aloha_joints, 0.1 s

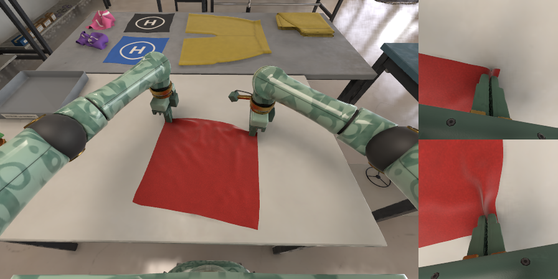R joints 69 25 -68 80 98 -111 5, 552 -152 18, 2 0 -100, 98 -17 2, 2. L joints 72 13 -61 54 91 -110 -31, 617 147 18, 1 0 -100, 99 -17 1, 2. Torso joints 290. Base. Head 0 54. Camera 160 0 515, 59 0 -81, 0 -100 0
[1.259, 0.225, -1.061, 0.936, 1.589, -1.920, -0.535, 0.02, 1.208, 0.443, -1.193, 1.390, 1.704, -1.941, 0.080, 0.02, 0.290, 0.000, 0.000, 0.000, -0.002, 0.943]

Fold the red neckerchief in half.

[1.265, 0.258, -1.054, 1.014, 1.631, -1.970, -0.476, 0.00, 1.235, 0.458, -1.202, 1.434, 1.741, -1.980, 0.131, 0.00, 0.290, 0.000, 0.000, 0.000, -0.002, 0.943]
